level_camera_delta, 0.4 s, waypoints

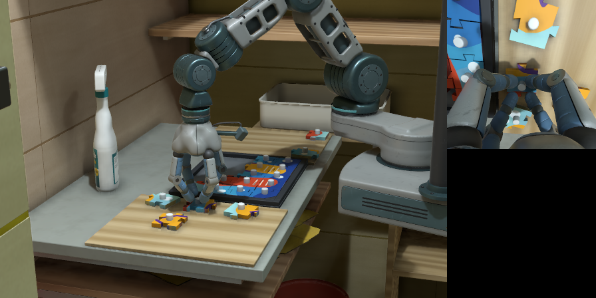R -62 569 1499, 1 100 0, -84 1 -54, 24, tips 0 -21 157, 21 0 158, 0 21 157, -21 0 158. Base. Camera 614, 0 30 95, 100 2 0

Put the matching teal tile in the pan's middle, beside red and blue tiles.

R500509500500501500501t500500500i500500500m500500500r500500500 B500500501
